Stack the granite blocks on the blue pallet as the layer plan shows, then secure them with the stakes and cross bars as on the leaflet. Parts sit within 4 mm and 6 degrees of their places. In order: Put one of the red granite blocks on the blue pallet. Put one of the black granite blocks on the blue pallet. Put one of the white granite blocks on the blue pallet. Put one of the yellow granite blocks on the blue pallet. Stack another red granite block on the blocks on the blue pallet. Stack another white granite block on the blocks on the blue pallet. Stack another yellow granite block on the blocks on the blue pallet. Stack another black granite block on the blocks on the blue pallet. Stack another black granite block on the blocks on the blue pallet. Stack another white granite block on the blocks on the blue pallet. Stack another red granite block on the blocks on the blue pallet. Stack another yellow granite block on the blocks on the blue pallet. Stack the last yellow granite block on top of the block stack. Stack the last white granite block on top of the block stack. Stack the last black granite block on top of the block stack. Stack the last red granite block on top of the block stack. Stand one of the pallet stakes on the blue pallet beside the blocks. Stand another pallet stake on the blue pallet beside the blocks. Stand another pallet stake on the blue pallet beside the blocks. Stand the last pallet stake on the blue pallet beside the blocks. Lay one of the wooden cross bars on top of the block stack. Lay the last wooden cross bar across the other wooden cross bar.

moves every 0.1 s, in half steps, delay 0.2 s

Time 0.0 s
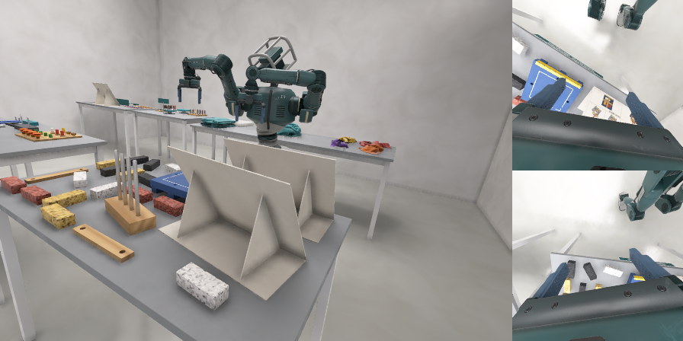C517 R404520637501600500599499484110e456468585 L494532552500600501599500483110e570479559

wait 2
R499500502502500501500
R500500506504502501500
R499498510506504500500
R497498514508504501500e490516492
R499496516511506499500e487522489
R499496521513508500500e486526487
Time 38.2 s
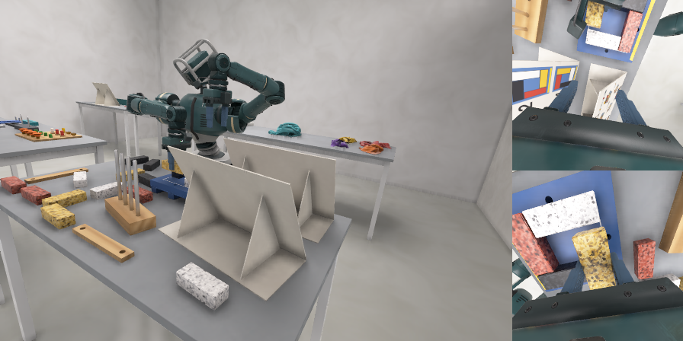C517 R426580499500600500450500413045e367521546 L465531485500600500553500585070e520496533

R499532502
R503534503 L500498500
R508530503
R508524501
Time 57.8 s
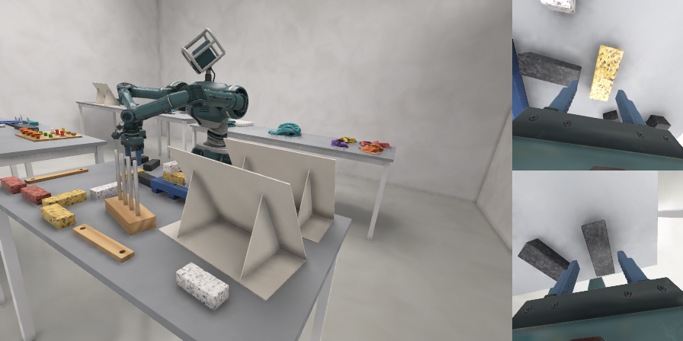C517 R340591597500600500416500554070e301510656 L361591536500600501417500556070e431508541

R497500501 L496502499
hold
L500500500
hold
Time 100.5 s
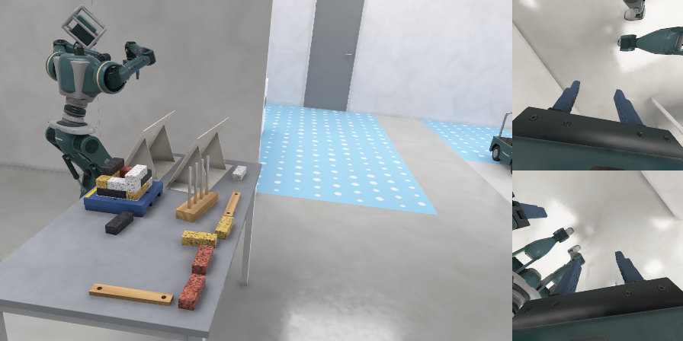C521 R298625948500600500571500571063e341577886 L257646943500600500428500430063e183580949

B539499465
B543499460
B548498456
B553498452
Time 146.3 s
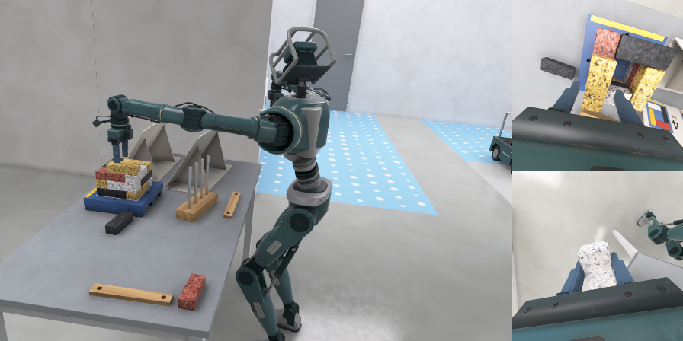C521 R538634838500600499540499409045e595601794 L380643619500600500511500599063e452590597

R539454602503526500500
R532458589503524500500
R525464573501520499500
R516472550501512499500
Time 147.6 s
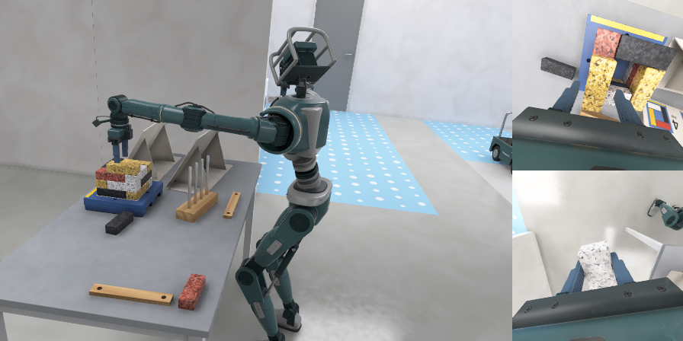C521 R548622866500600500516500401045e572589798 L380643619500600500511500599063e452590597

R499494499
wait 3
B499501503
B497504511
B493508523
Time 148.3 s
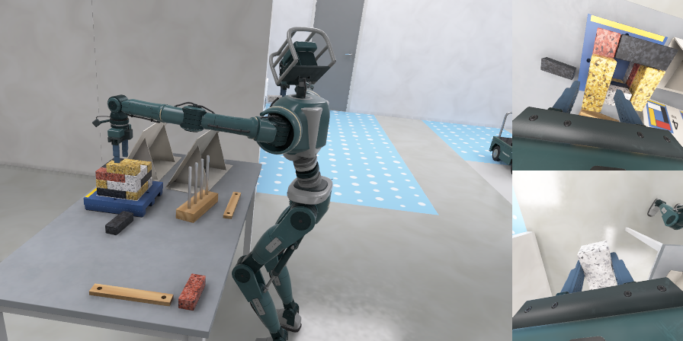C521 R548622866500600500516500401045e572589798 L380643619500600500511500599063e453590597

R498494496 B490512536
B486516548
B483519558
B480522567
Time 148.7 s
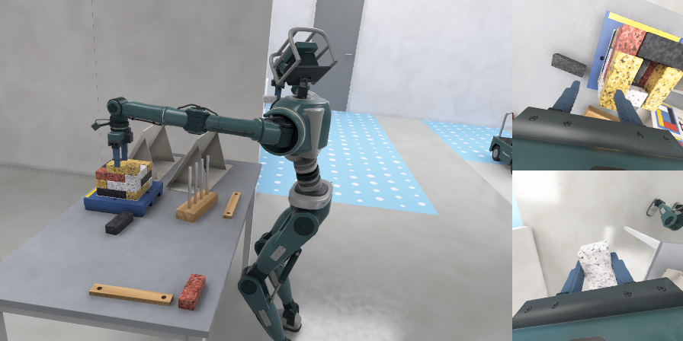C521 R531622858500600500526500403045e561589793 L387643597500600500502500600063e461590582

B479524572
B478525576
B476526580
R501496499500500503500 B476526581
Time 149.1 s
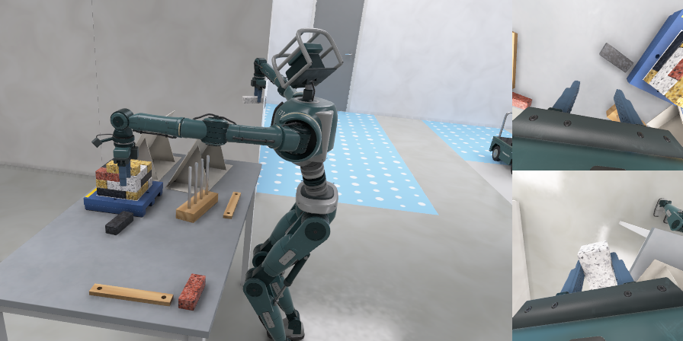C521 R501622840501600500542500409045e540589778 L406643557500600500484500599063e485590551

B477525578
B478524576
B480522568
B482520560
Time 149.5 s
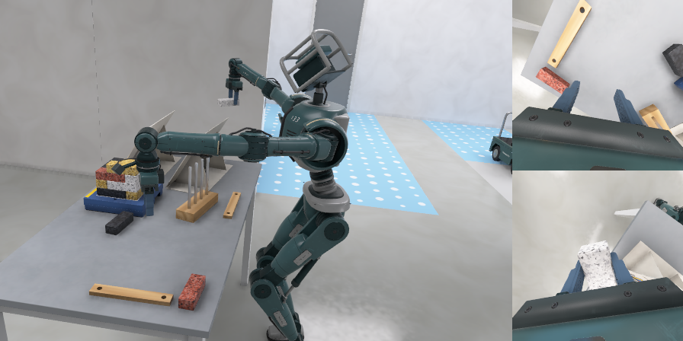C521 R468622808500600500562500422045e520589758 L441643511500600500462500592063e519590524

B485517551
B489514541
B492510529
B496505516
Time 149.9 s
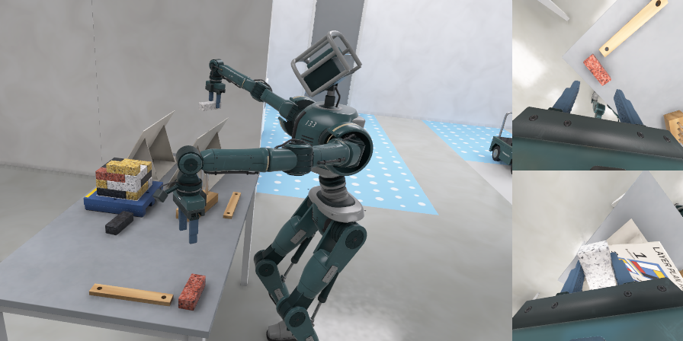C521 R449622781500600500574500433045e510589742 L472643483500600500447500585063e544590510

B500502508
B506502512
B513505525
B521508541
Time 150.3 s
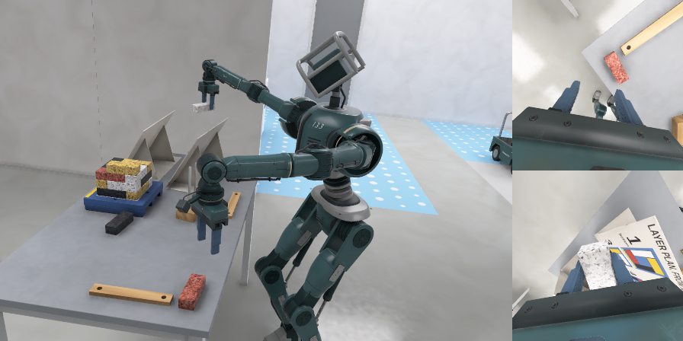C521 R444622773500600500577500437045e506589737 L481642477500600500443500582063e550590507

L500504494500500500500 B528511554
B533513564
B537514571
B538515575
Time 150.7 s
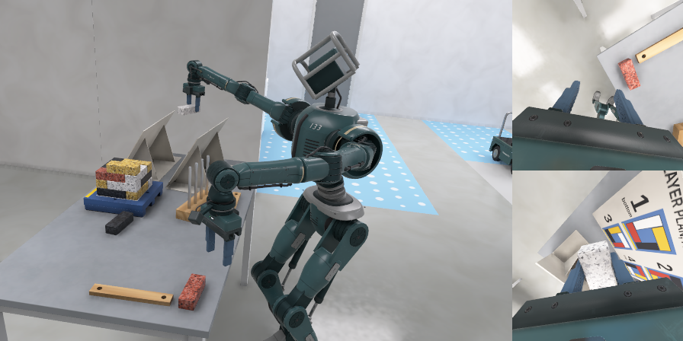C521 R415622741500600500586500449045e483589716 L496642455500600500431500573063e560590495

R501494499 B539516577
B538516575
L503500500 B536515571
B532513563
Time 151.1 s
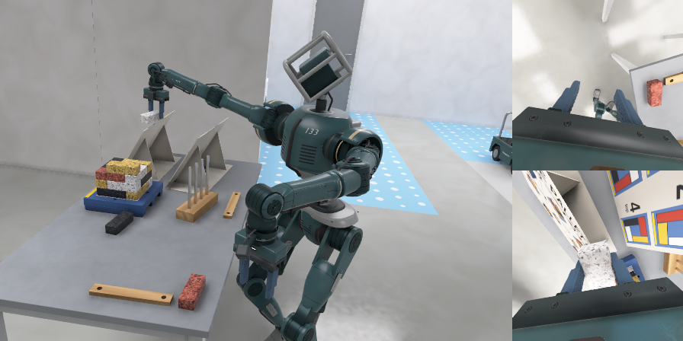C521 R382622689500600500595500469045e454589679 L524643427500600500417500556063e577590481

B526510551
B520507539
B513504526
hold
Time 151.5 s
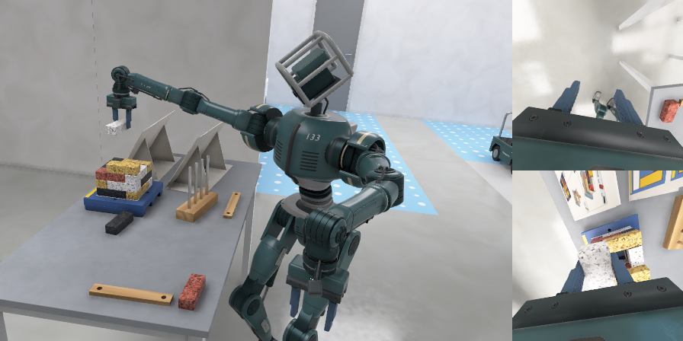C521 R367622651500600500599500483045e438589649 L545643412500600500410500543063e591590472

hold
hold
hold
hold
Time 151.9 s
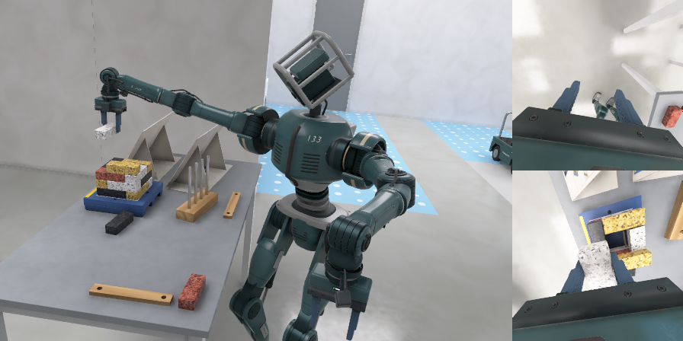C521 R364622643500600500599500486045e437589646 L550643410500600500409500540063e593590472

hold
hold
hold
hold
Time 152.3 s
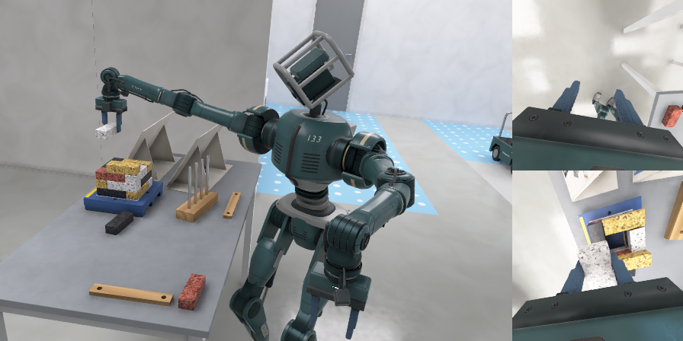C521 R364622643500600500599500486045e437589646 L550643410500600500409500540063e593590472

R500500497 L492504509
R500508494499500501500 L480510522500498500507
R500518492 L458520543500496500500
R500528489499498501500 L440530562500494500500
R498538485 L425536578500494500500
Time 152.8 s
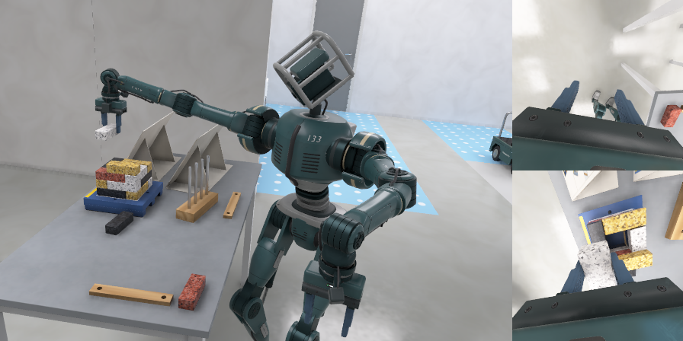C521 R364624642499600500599501486045e437591647 L546645414500600500408500539070e595590472

R499546483499498499500 L418538585500492500500
R499548483499498499500 L414540590500492500500
R499544483 L416542588501492501500
R499536486499498501500 L416542588500492503500
